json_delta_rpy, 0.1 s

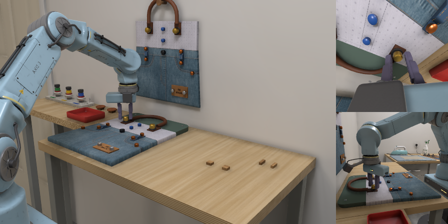R 655 212 43, 0 0 -100, -66 75 0, 26. Camera -172 -667 393, 74 62 -27, 64 -77 -1

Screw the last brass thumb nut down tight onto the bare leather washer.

{"arm": {"position": {"x": 1.4, "y": 2.6, "z": 0.3}, "rotation": {"roll": 0.0, "pitch": 0.0, "yaw": 12.2}}}
